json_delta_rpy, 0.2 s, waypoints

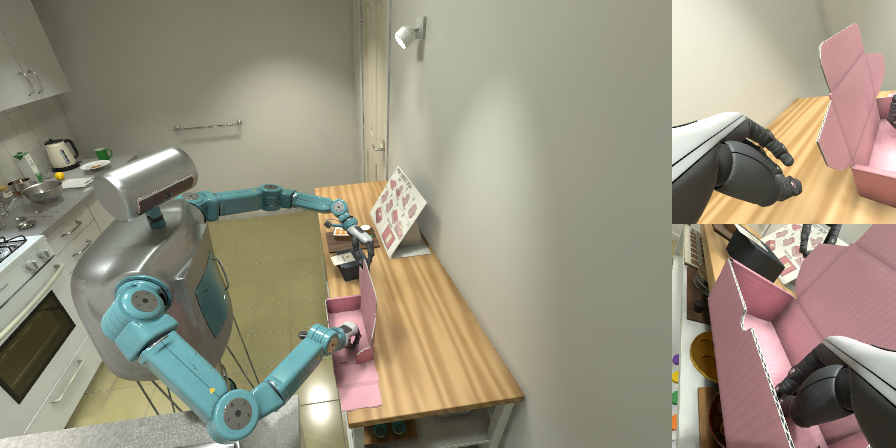R 524 -92 15, 9 13 -99, 71 69 15, 0, tips 12 51 121, 20 43 122, 2 50 123. L 622 168 144, -8 -40 -91, -78 59 -20, 6, tips 15 -41 125, 21 -73 126, 4 -50 125. Base. Camera 453 -798 911, 7 85 -52, 99 -12 -6

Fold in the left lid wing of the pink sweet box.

{"right": {"position": {"x": -2.4, "y": -3.8, "z": -15.9}, "rotation": {"roll": -0.6, "pitch": 1.2, "yaw": 0.1}, "thumb": {"thumb_x": 8.0, "thumb_y": 29.0, "thumb_z": -19.0}, "index": {"index_x": -2.0, "index_y": -19.0, "index_z": -12.0}, "middle": {"middle_x": 3.0, "middle_y": -11.0, "middle_z": -5.0}}, "left": {"position": {"x": 17.6, "y": -12.1, "z": -1.6}, "rotation": {"roll": -2.6, "pitch": 2.4, "yaw": 6.9}, "grip": 0.00, "thumb": {"thumb_x": 1.0, "thumb_y": -15.0, "thumb_z": -6.0}, "index": {"index_x": 0.0, "index_y": 14.0, "index_z": -3.0}, "middle": {"middle_x": 1.0, "middle_y": 5.0, "middle_z": -3.0}}}
